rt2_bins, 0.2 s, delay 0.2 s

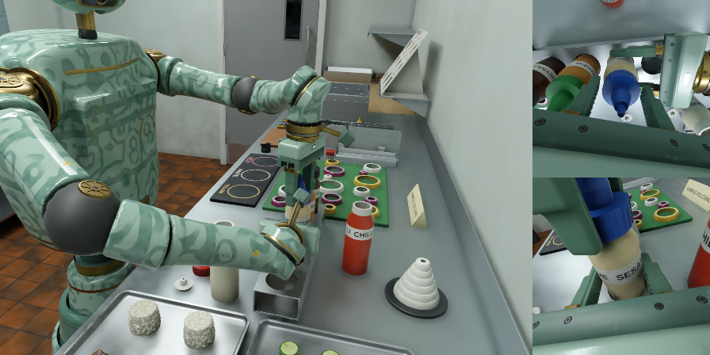R 540 -37 966, 0 95 -30, 100 0 -1, 52. L 540 -39 1041, 0 -1 -100, -31 -95 1, 57. Base. Camera 648 -761 1387, -22 89 -39, 97 25 2

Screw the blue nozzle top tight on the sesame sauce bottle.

0 128 128 128 128 128 128 147 128 128 127 129 128 205 122 128 128 128
